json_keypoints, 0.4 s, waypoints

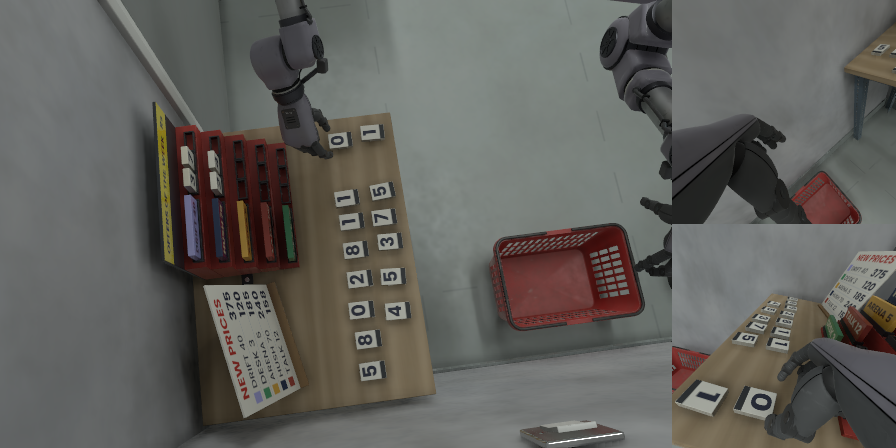R 171 -344 32, -9 41 -91, 99 13 -4, 29, tips 15 16 125, 23 76 126, 5 44 74, -11 40 66, -27 38 59. L 334 257 187, -17 -8 -98, -98 -10 18, 96, tips 15 12 123, 26 -105 124, 5 -106 125, -16 -106 122, -40 -102 103. Base. Camera 590 -263 1101, -22 -3 -98, -13 99 0
{"right": {"points": [181.9, -393.5, 140.5, 147.0, -347.3, 32.6, 195.4, -341.2, 30.6], "thumb": [15.2, 16.2, 124.6], "index": [23.1, 76.4, 126.0], "middle": [5.0, 43.7, 73.7], "ring": [-11.3, 40.2, 65.9], "little": [-27.0, 37.5, 59.3]}, "left": {"points": [354.3, 267.0, 304.5, 277.0, 251.2, 197.0, 390.5, 263.0, 176.3], "thumb": [15.0, 12.0, 123.1], "index": [25.9, -105.4, 124.4], "middle": [5.0, -106.2, 125.3], "ring": [-16.1, -106.3, 121.7], "little": [-39.7, -102.0, 103.2]}, "base": [0.0, 0.0, 0.000]}

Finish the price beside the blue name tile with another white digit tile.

{"right": {"points": [174.2, -391.7, 134.4, 139.5, -341.0, 28.4, 188.2, -335.6, 26.4], "thumb": [15.3, 16.3, 124.7], "index": [23.5, 76.9, 125.9], "middle": [5.0, 44.0, 73.2], "ring": [-11.4, 40.1, 65.5], "little": [-27.2, 37.5, 59.2]}, "left": {"points": [354.6, 267.1, 304.5, 277.4, 251.2, 197.1, 390.9, 263.0, 176.4]}}
